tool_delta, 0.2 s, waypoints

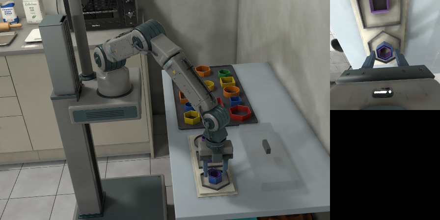R 120 902 1035, -1 100 0, 100 1 4, 54. Base. Camera 949, -3 52 85, 100 6 0

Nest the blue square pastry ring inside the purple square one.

R520507477500500500500 B500500500
